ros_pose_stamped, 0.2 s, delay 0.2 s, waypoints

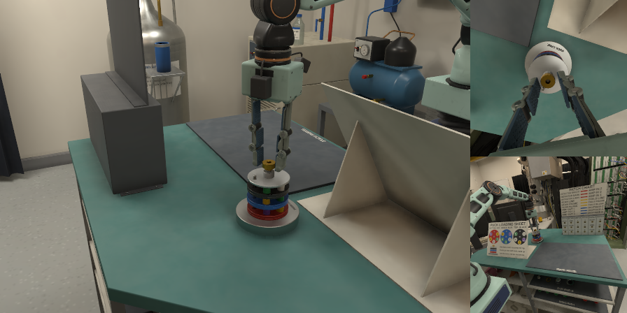R 698 60 142, 0 0 -100, -52 85 0, 36. Base. Camera 1080 687 470, -40 -82 -41, -90 44 0
pose: {position: {x: 0.6978, y: 0.0595, z: 0.1423}, orientation: {x: -0.270, y: 0.963, z: -0.002, w: 0.000}}
gripper: {position: 0.0358}
base: {forward: 0.0000, left: 0.0000, turn_left: 0.000}

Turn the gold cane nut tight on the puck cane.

pose: {position: {x: 0.6970, y: 0.0587, z: 0.1408}, orientation: {x: -0.406, y: 0.914, z: -0.005, w: -0.003}}
base: {forward: -0.0003, left: 0.0000, turn_left: 0.000}
